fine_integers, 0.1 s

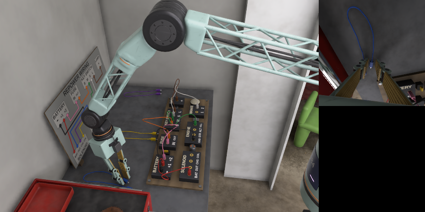R 884 0 27, -21 9 -97, -41 -91 0, 29. Base. Camera 528 738 1027, 17 -77 -61, -98 -18 -6
88382,-25,2713,-30037,6485,3575,2871,0,0,0

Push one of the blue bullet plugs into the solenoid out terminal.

88383,-30,2512,-30035,6494,3575,0,8,2,-3
